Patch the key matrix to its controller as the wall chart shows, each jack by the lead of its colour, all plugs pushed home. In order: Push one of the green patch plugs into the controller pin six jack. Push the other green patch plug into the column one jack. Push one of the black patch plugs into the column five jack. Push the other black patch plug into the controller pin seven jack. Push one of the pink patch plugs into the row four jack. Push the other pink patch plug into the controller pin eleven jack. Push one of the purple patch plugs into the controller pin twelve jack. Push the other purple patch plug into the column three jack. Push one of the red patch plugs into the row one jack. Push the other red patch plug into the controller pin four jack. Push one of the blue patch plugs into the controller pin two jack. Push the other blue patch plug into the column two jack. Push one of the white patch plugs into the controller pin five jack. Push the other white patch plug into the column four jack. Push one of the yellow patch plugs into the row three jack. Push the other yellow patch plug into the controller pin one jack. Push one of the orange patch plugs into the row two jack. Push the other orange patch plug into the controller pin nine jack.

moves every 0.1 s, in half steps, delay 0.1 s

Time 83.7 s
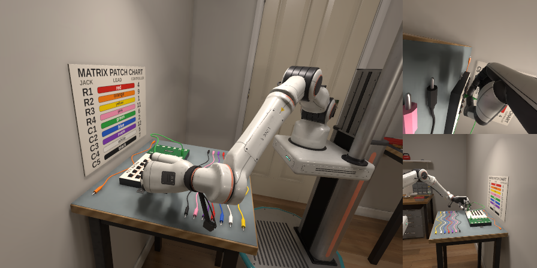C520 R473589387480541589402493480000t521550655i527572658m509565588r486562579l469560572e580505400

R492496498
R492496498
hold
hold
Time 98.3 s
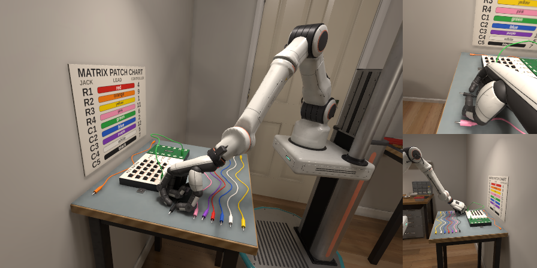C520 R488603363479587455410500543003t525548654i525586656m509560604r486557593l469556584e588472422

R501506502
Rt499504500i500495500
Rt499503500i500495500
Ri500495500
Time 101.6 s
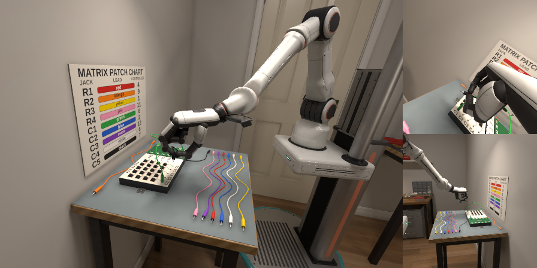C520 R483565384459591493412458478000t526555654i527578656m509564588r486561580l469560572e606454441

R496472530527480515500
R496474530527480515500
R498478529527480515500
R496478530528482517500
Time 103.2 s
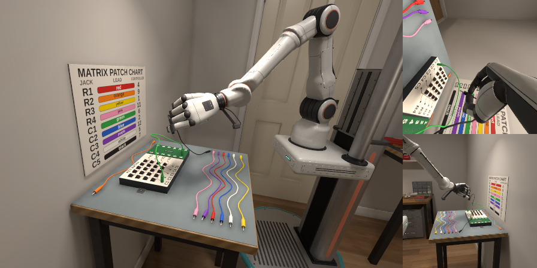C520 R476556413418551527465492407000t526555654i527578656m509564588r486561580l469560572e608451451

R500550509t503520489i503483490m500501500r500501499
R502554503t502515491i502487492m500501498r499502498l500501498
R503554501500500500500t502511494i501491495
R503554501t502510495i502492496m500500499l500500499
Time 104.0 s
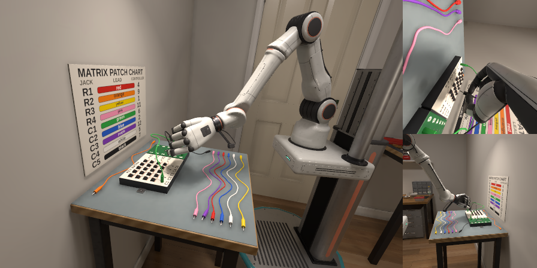C520 R476581414417549527468496405000t526554654i527578656m509565588r485561579l468560571e591460446

R501526502
R503516501
hold
hold
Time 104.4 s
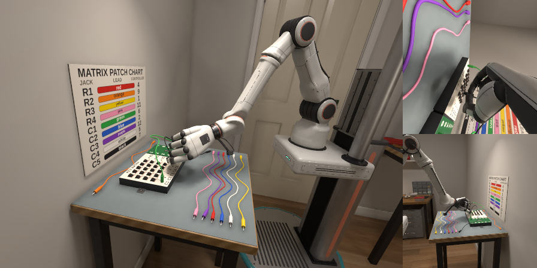C520 R476586414417549527468496405000t526554654i527578656m509565588r485561579l468560571e588463445

hold
hold
R499492503499504498500
R499486503499510494500
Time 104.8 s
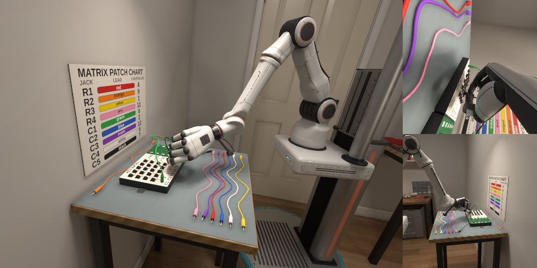C520 R476586414417549527467496406000t526554654i527578656m509565588r485561579l468560571e589462445

R499476503496516489500t502512494i501490495m500499501l501500501
R500470504495520487500
R500474504494518490500t502514492i502488493
R501482502495512491500t502517491i503486492
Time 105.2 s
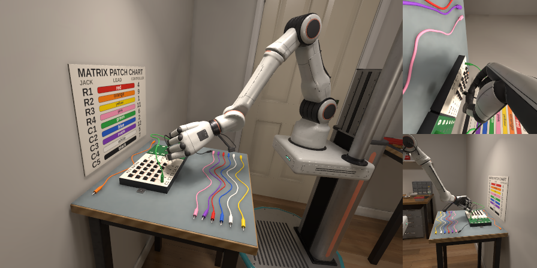C520 R476581415426557536454496411000t526554654i526578656m509564589r485561579l469560572e594459444

Rt502513493i502489494m500501499l500500499
R501494502500502500500t501510494i501491495
Rl501500500
Rm500500501
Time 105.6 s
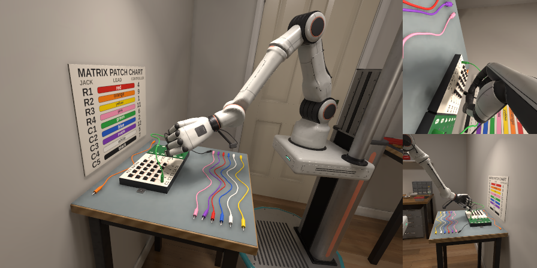C520 R476580415428559537452497412000t526554654i526578656m509565588r485561579l468560571e595458444

hold
R503504501503496501500
R502510499506492503500
R501516497507488505500
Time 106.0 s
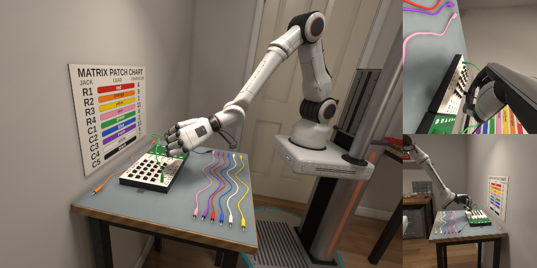C520 R476581415426557536455498411000t526554654i526578656m509565589r485561579l469560572e594459444

R499518498510486506500
R499518498510486506500t502512493
R501518497508486507500t502514492i502488494
R502516499507488505500
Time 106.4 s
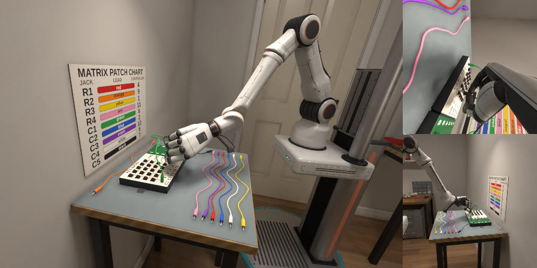C520 R475585414420551532464503407000t526554654i526578656m509565589r485561579l469560572e590462443

R503514501505492502500t502512494i502491496
R503508501t502511494i502492496
R508506502500498500500t502512494i502490495
R512508505t503514492i502488493
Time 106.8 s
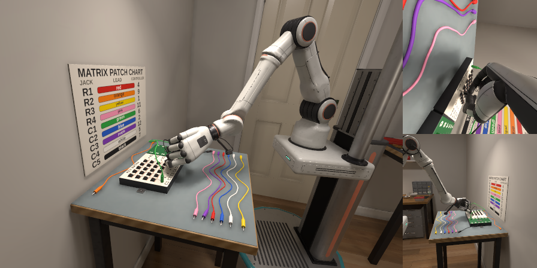C520 R475587413418549530468505405000t525554654i527578656m509565589r485561579l469560572e588463443

R515506506t503516491i502486492
R515506506t504519489i504483490
R516506505t504521488i504481489
R514506504t505523486i505479487
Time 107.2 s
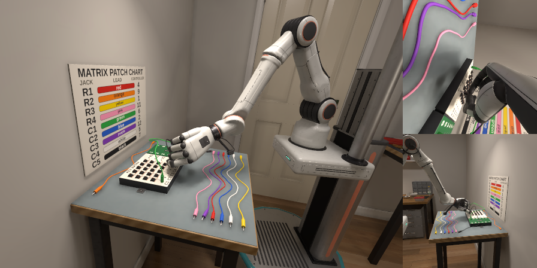C520 R477587414418549530468505405000t525555654i526579656m509565589r485561579l469560572e589462444

R510508501497502499500
R505508502t504523486
R507510501
hold
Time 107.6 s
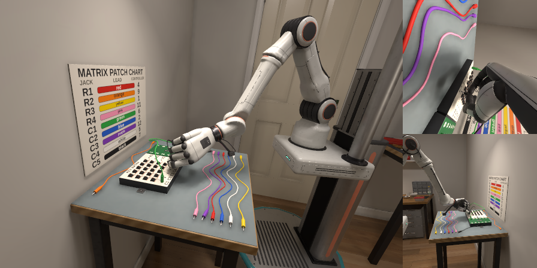C520 R477588413418549530468504405000t525555654i526579657m509565589r485561579l469560572e589463443

hold
hold
R506508503
R506510503
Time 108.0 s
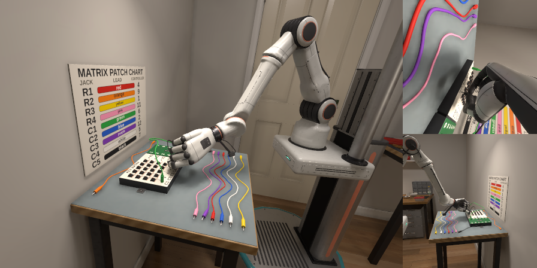C520 R478589413418549530468504405000t525555654i526579657m509565589r485561579l469560572e588463443

R506512503
hold
R506510503
hold
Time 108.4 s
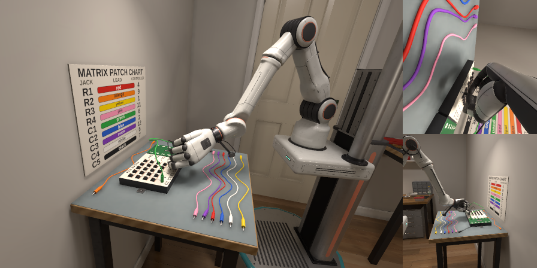C520 R478589413418549530468504405000t524555654i526579657m509565589r485561579l469560572e588463443

hold
R504502503500500500500
R502498503
hold
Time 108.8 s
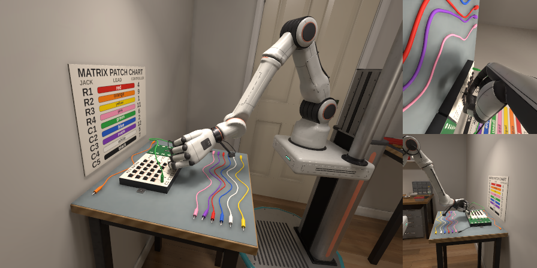C520 R478589413418549530468504405000t525555654i526579657m509565589r485561579l469560572e588463443

R503498501
R503498501t505521487i504481488
Rt505523486i505479487
hold
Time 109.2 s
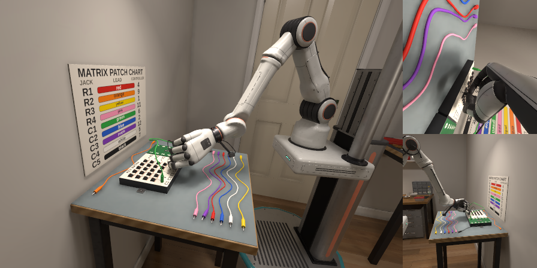C520 R478589413418549530468504405000t525555654i526579657m509565589r485561579l469560572e588463443

R502498499
R502498495
R502498495
hold
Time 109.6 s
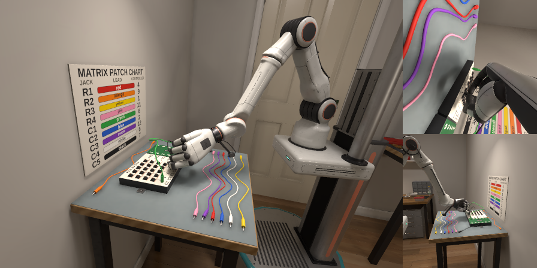C520 R477589413418549530468504405000t525555654i526578657m509565589r485561579l469560572e588463443

R501498497498500501500
hold
hold
R503498501
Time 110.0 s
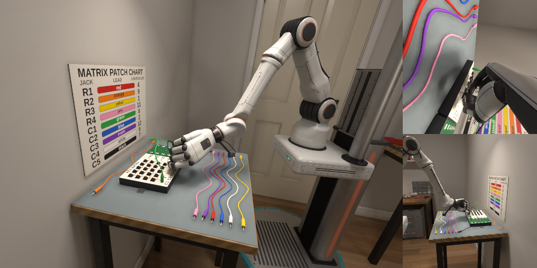C520 R478589413418549530468504405000t525554654i526578657m509565589r485561579l469560572e588463443

R503498505
R505498509
R506498510
hold
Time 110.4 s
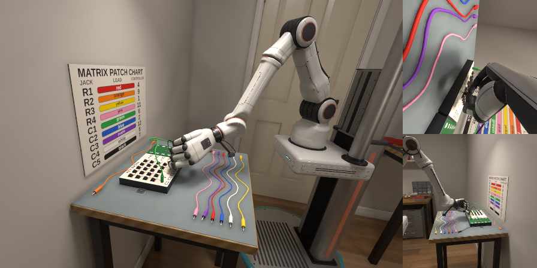C520 R478588413418548530468503405000t526555654i526579657m509565589r485561579l469560572e588463443

hold
R505502504
R505506502
R505510502501500497500
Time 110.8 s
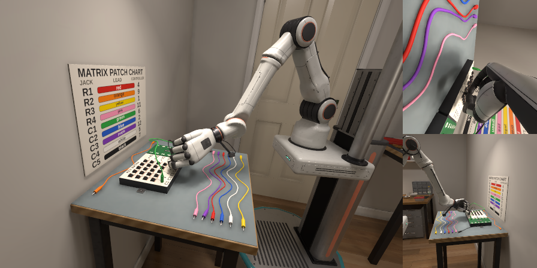C520 R478589413418548530468503405000t525555654i526579657m509565589r485561579l469560572e588463443

R505516502
R508522502
R510528506502500495500
R508532507t504522487i505478485
